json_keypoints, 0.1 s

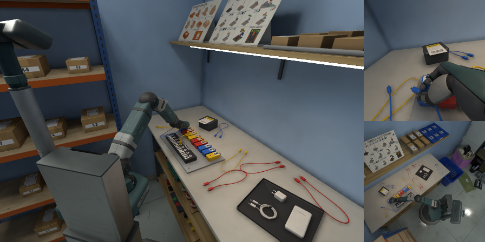R 786 -86 56, 61 47 -64, 52 -84 -12, 1, tips 15 34 124, 16 56 125, 7 44 69. Base. Camera -438 -438 742, 86 25 -45, 26 -96 -3
{"arm": {"points": [712.8, -141.9, 133.0, 780.2, -77.2, 57.0, 790.9, -94.6, 54.5], "thumb": [15.0, 34.2, 123.9], "index": [16.3, 55.5, 124.7], "middle": [6.6, 43.9, 68.6]}, "base": [0.0, 0.0, 0.000]}

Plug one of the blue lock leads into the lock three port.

{"arm": {"points": [713.0, -141.8, 133.3, 780.3, -77.3, 57.1, 790.8, -94.2, 54.6], "thumb": [16.0, 38.2, 122.9], "index": [17.3, 52.5, 123.7], "middle": [6.6, 43.9, 66.9]}}
